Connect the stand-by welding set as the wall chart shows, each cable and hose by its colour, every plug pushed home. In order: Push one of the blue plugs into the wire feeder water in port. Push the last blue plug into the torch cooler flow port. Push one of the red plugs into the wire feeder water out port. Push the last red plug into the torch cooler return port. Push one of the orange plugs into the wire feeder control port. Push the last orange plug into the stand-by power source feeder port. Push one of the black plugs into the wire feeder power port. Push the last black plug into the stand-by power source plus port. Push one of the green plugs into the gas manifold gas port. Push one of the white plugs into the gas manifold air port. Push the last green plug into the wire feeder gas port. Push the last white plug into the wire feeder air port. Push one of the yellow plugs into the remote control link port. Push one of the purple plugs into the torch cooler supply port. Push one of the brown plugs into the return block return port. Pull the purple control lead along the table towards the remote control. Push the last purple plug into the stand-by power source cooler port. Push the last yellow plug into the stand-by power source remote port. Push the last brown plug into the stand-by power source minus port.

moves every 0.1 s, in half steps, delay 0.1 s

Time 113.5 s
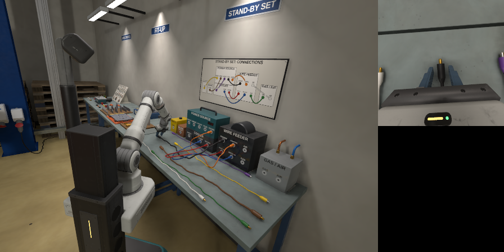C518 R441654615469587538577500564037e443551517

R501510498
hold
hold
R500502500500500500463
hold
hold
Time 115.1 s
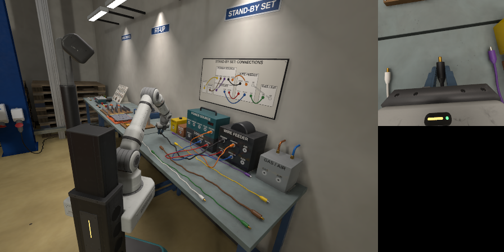C518 R446641611475587542585500552020e442542509

R558440452498536499500
R559448450498536499500
R559456450498536499500
R559460450500536500500
R559464450500536500500
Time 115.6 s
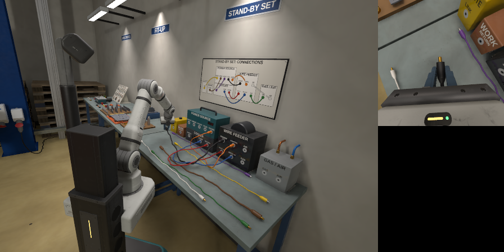C518 R462627598490587548598500521020e442531492

R561468451498536499500
R561470451498536499500
R561472451498536499500
R562476452498536499500
R564480453498536499500
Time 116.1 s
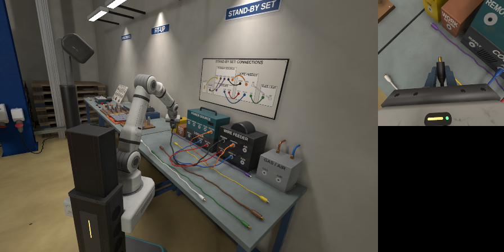C518 R478619585506587548599500487020e442525481

R566482455498536499500
R568482454501536498500
R570484455500536500500
R572486456498536499500
R575488458498536499500
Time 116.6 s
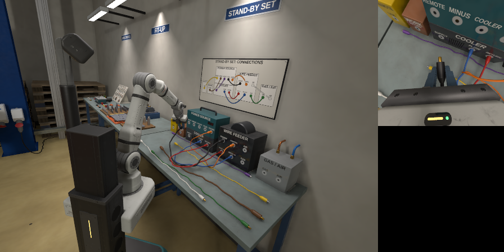C518 R497615573522587543589500454020e443523474

R578488458498536499500
R583492461498536499500
R587496466500534500500
R585502477500530500500
R575506487498526499500
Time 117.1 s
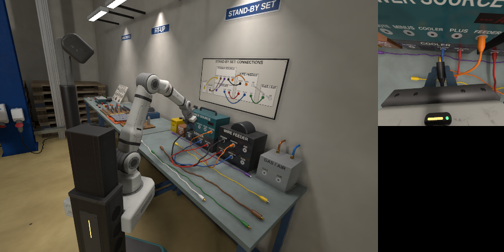C518 R519614563534588534570501429020e449524475

R554510497498520499500
R536510504501514498500
R519506503
hold
hold
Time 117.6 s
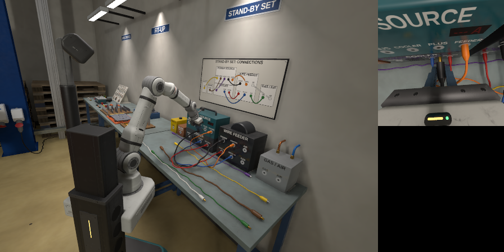C518 R528616564538587530562500421020e454527479

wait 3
R502498504
R506498506
R507500507
R508500505
R507500507
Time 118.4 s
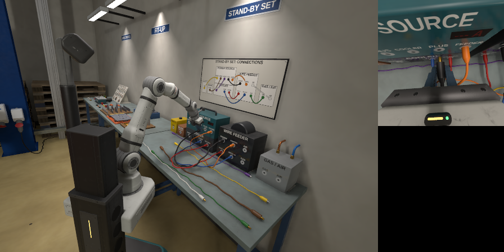C518 R529616565538587530562500422020e455528480

R507500507
R507498507
R508498505
R508500505
R508500505
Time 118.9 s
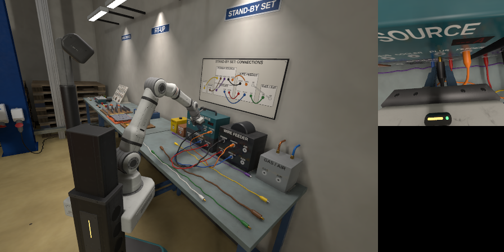C518 R532616567538587530562500422020e456529482

R508498505
R508498505
R508500505
R509498508
R509498508
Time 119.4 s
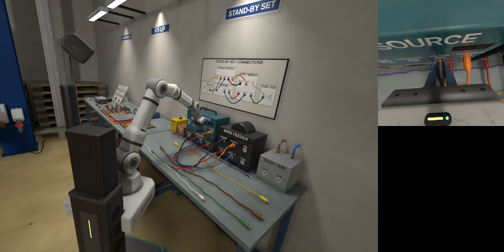C518 R534616568538587530562500422020e458530483

R511498509
R511498509
R514498512501500498500
R516500513
R517500514
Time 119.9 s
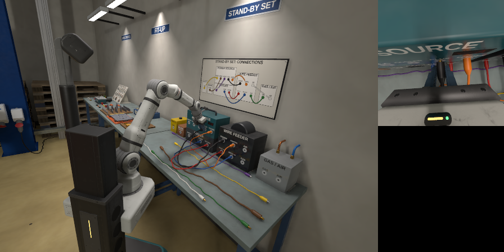C518 R535616569538588529562500421020e459532485

R516500513
R519500515
R517500514
R505502503501500498500
hold
